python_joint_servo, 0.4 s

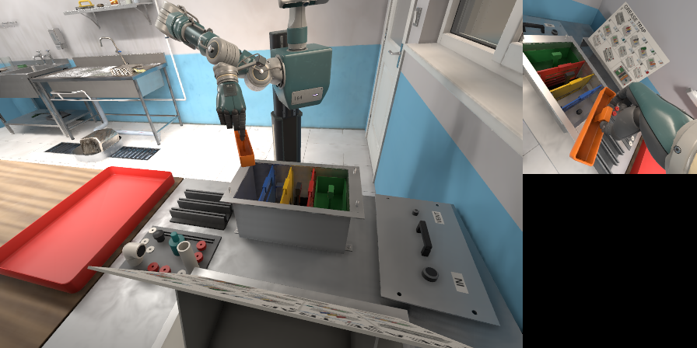R joints 26 130 -18 137 98 -45 45, 375 -309 282, 0 -1 -100, 100 -9 0, 15, tips 15 26 124, 16 67 125, 6 45 62, -10 42 56, -22 42 51. Torso joints 654. Base. Camera 1012 -395 587, -80 17 -58, 26 96 -9
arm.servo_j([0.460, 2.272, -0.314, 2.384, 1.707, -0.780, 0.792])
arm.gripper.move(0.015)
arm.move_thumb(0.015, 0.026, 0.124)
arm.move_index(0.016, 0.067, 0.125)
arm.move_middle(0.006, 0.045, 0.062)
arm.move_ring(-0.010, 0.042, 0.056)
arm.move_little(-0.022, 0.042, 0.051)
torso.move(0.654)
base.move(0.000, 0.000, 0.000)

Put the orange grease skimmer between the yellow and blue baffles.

arm.servo_j([-0.134, 2.330, 0.206, 2.284, 1.462, -0.919, 1.476])
arm.gripper.move(0.000)
arm.move_thumb(0.016, 0.043, 0.120)
arm.move_index(0.018, 0.050, 0.121)
arm.move_middle(0.006, 0.045, 0.063)
arm.move_little(-0.021, 0.041, 0.051)
torso.move(0.653)
